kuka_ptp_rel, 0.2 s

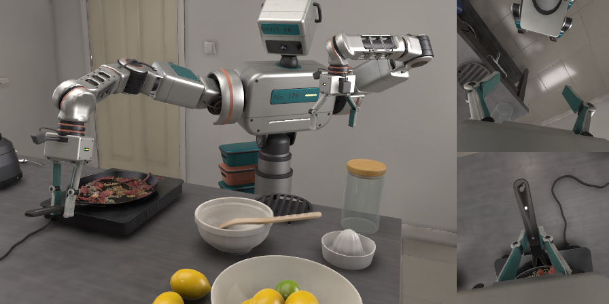R joints -20 110 13 55 -93 81 -8, 520 -865 943, 21 -20 -96, -68 -73 0, 26. L joints 131 11 -89 102 -95 110 -124, 419 -11 1048, 0 0 -100, 0 100 0, 144. Torso joints 199. Camera 1548 -882 1387, -87 38 -29, 40 92 2

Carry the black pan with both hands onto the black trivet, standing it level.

R: PTP_REL {A1 -0.15, A2 0.03, A3 -0.14, A4 -0.50, A5 -0.03, A6 0.14, A7 0.42}
R: GRIP(0.0)
L: PTP_REL {A1 -0.22, A2 -0.29, A3 0.18, A4 0.00, A5 -0.24, A6 -0.52, A7 0.59}
